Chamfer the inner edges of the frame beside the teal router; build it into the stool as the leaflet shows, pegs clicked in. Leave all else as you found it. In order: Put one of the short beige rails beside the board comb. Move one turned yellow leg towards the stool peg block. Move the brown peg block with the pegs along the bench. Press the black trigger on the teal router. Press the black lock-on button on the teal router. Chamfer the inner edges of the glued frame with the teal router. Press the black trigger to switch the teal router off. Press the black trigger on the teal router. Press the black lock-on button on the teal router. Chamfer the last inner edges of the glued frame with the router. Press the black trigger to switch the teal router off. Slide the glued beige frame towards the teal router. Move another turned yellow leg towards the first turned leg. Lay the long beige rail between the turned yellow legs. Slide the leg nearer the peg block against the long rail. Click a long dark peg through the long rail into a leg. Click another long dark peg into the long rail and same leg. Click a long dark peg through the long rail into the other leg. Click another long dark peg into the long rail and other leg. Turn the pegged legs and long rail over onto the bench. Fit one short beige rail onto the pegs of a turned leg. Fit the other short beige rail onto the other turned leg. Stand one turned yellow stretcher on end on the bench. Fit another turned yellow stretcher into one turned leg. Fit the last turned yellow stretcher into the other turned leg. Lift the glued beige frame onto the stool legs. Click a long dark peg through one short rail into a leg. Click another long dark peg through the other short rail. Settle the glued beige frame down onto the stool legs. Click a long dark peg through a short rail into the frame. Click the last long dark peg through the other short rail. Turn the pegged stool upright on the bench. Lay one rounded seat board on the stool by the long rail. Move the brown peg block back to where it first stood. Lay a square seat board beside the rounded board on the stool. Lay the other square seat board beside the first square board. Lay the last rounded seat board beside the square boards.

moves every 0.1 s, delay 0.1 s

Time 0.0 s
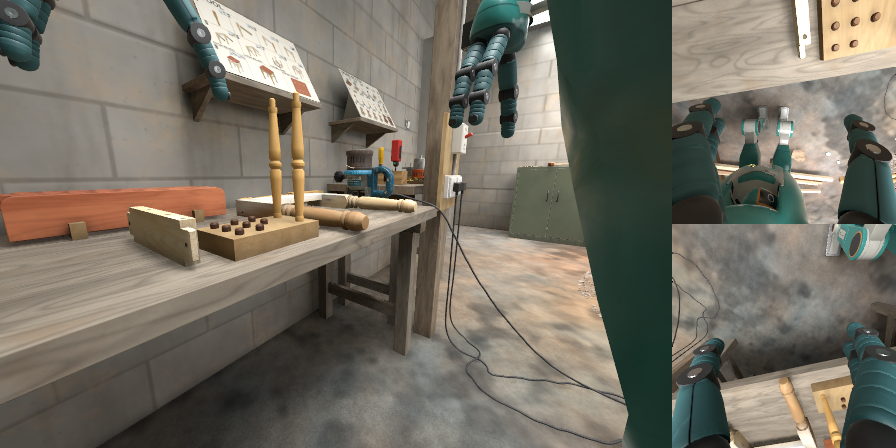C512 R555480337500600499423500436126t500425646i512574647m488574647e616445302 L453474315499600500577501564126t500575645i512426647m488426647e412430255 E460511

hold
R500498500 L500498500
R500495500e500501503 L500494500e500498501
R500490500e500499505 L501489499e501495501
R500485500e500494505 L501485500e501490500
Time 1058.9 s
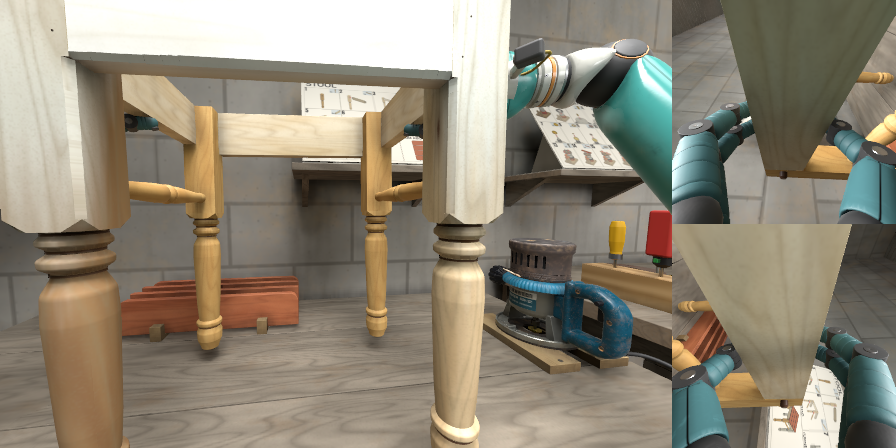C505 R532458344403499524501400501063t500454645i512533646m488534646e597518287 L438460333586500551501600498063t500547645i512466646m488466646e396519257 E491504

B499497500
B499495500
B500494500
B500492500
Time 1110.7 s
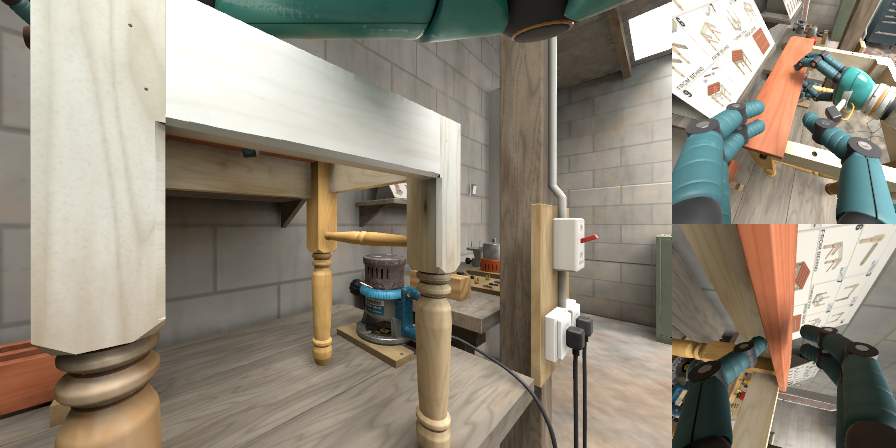C500 R464459358485520597487403518036t500473646i512525647m488525647e547446300 L426441332556547568577500436040t500529645i512471647m488472646e371474254 E496500

R502492489
R501484490500501500500e500487495
R501476491
R501471492
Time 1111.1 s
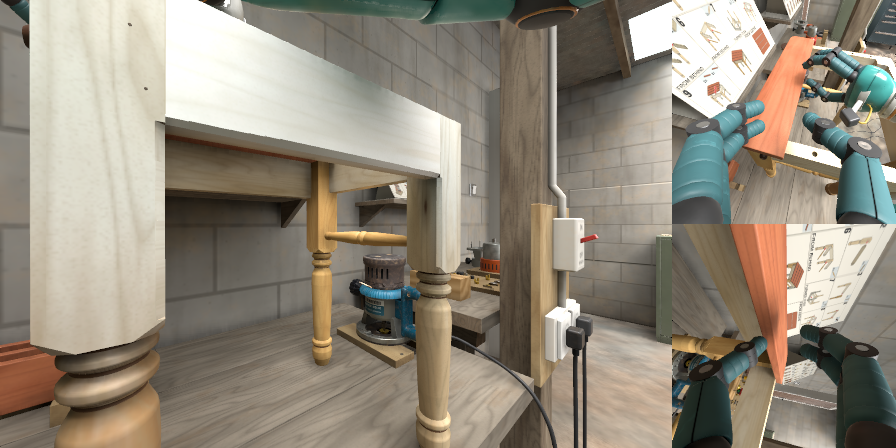C500 R465454353485520597487403518035t500473646i512525647m488525647e548442299 L426441332556547568577500436040t500529645i512471647m488472646e371474254 E496500

R501471493
R501475495
R501482496
R501491498
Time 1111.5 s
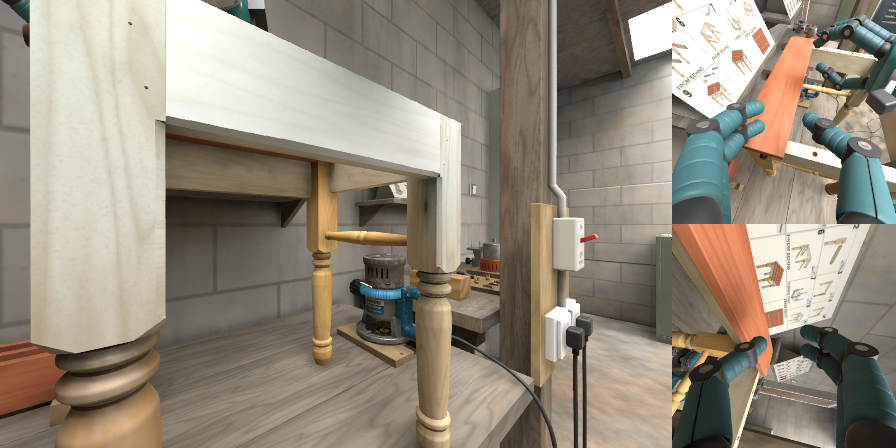C500 R465442350485520597487403518035t500473646i512525647m488525647e548436296 L426440332556547568577500436040t500529645i512471647m488472646e371474254 E496500

hold
hold
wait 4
R500501500
hold
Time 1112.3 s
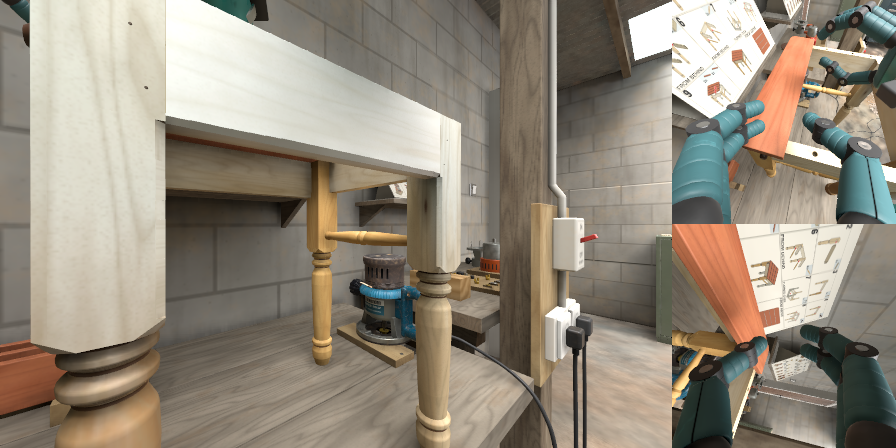C500 R465440349486520597487403518035t500473646i512525647m488525647e548435296 L426440332556547568577500436040t500529645i512471647m488472646e371474254 E496500

hold
hold
R499496499e499504502 L500496499
R499486497501500500500e495513506 L500487497501500500500e501490498
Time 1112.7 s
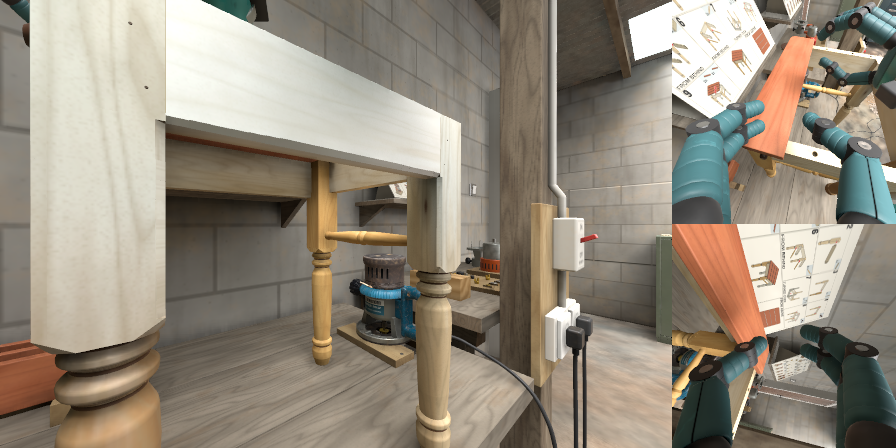C500 R465440349486520597487403518035t500473646i512525647m488525647e548436296 L426440332556547568577500436040t500529645i512471647m488472646e371474254 E496500

R499476496e493515505 L500477496e501480495
R499472496501500501500e490513502 L500472497501500500500e502473494
R500473496e489512498 L500472498501500500500e503473495
R500478498e490508494 L501477499e504477495
